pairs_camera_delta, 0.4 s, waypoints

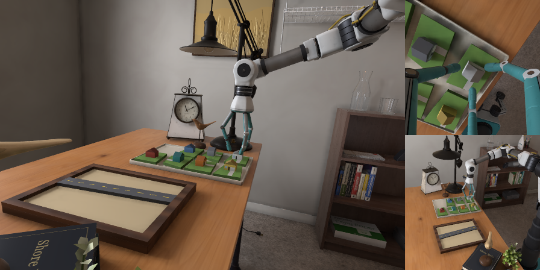R 136 54 913, -7 97 21, 94 13 -31, 50, tips 0 -31 200, 27 16 200, -27 16 200. Base. Camera 297, 7 -97 -22

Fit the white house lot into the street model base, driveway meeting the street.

position x=-3 y=+23 z=+6 rotation rx=+0.2 ry=-0.6 rz=+0.3 grip=-15 thumb thumb_x=+0 thumb_y=+10 thumb_z=+0 index index_x=-6 index_y=-4 index_z=+0 middle middle_x=+6 middle_y=-4 middle_z=+0 | base forward=+0 left=+0 turn_left=+0.0
